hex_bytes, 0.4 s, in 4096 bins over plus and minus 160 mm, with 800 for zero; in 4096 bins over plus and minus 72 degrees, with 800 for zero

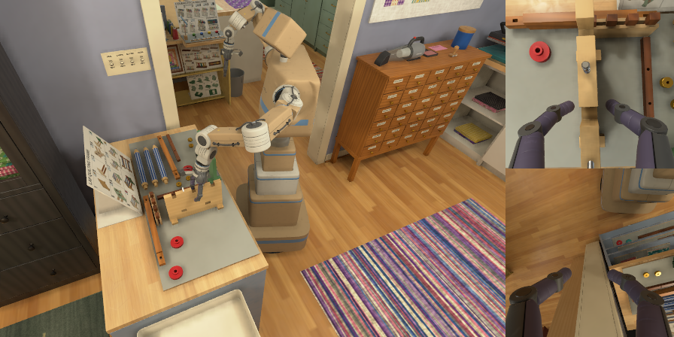R -142 817 1698, -16 99 -1, 6 0 -100, 50, tips 0 -34 146, 0 33 147. L -226 986 870, -28 95 -13, -42 0 91, 43, tips 0 30 146, 0 -29 147. Base. Camera 1116, 2 69 73, 100 -3 0

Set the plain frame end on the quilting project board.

80080080080080080099A800800800800800800800800800800800800BBF8007CA7FF8008447FF800800800
